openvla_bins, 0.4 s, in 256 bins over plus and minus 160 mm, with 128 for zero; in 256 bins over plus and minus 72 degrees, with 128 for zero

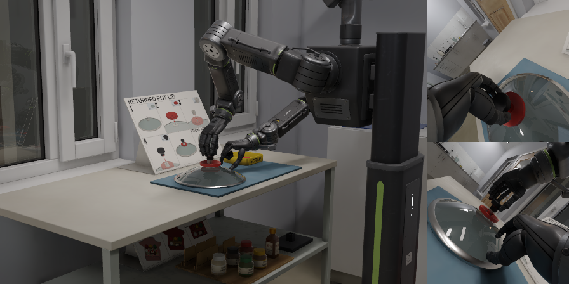R 47 80 2095, -49 87 -7, -77 -46 -44, 19, tips 13 17 104, 13 62 105, 5 36 62, -8 34 55, -18 32 50. L -12 33 2011, 0 98 17, 66 -13 74, 40, tips 13 -12 105, 18 -65 105, 3 -65 106, -11 -66 103, -23 -69 92. Base. Camera 494, 0 -98 -18

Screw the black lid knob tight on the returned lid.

128 128 128 128 128 128 64 128 128 128 128 128 128 128 128 128 128 128 128 128 128 128 128 128 128 128 155 133 70 128 125 128 128 130 128 128 129 128 128 133 128 128 135 127 128 128 128
